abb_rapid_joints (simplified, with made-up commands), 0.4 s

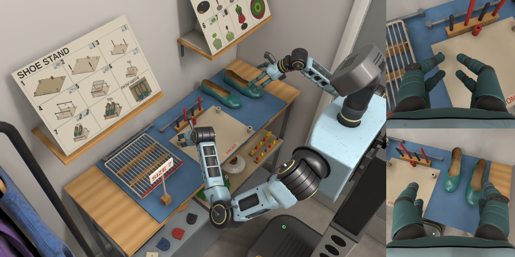R joints 11 40 -3 130 -140 84 -75, 507 -248 217, 69 18 -70, 26 -97 0, 112, tips 19 -66 131, 19 66 131, -19 66 131, -19 -66 131. L joints 30 32 -37 101 -147 66 -74, 582 135 96, 60 -26 -76, -40 -91 0, 21, tips 19 18 131, 19 -18 131, -19 -18 131, -19 18 131. Torso joints 732. Base. Camera -83 831 1253, 45 -49 -75, -75 -66 -2
T_ROB_R: MoveAbsJ [11.1,39.9,-2.7,130.1,-139.7,84.1,-75.1], v10, fine, tool0;
T_ROB_R: g_MoveTo 111.7;
T_ROB_R: Set_thumb [18.6,-65.9,131.1];
T_ROB_R: Set_index [18.6,65.8,131.2];
T_ROB_R: Set_middle [-18.6,65.8,131.2];
T_ROB_R: Set_ring [-18.6,-65.8,131.2];
T_ROB_L: MoveAbsJ [29.9,31.6,-37.2,101.1,-147.3,66.0,-74.0], v10, fine, tool0;
T_ROB_L: g_MoveTo 20.5;
T_ROB_L: Set_thumb [18.6,18.4,131.3];
T_ROB_L: Set_index [18.6,-18.3,130.9];
T_ROB_L: Set_middle [-18.6,-18.3,130.9];
T_ROB_L: Set_ring [-18.6,18.2,130.9];
Set_torso [732.1];
Set_base [0.0,0.0,0.0];

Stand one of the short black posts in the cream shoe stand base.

T_ROB_R: MoveAbsJ [10.2,40.2,-1.9,131.5,-139.6,84.4,-74.7], v200, fine, tool0;
T_ROB_R: Set_thumb [18.6,-65.8,131.2];
T_ROB_R: Set_index [18.6,65.7,131.2];
T_ROB_R: Set_middle [-18.6,65.7,131.2];
T_ROB_R: Set_ring [-18.6,-65.7,131.2];
T_ROB_L: MoveAbsJ [29.3,32.2,-37.0,102.7,-147.5,66.4,-73.4], v300, fine, tool0;
T_ROB_L: g_MoveTo 20.7;
T_ROB_L: Set_thumb [18.6,18.1,130.5];
T_ROB_L: Set_index [18.6,-18.7,131.0];
T_ROB_L: Set_middle [-18.6,-18.7,131.0];
T_ROB_L: Set_ring [-18.6,18.6,131.0];
Set_base [65.8,-11.4,-2.0];
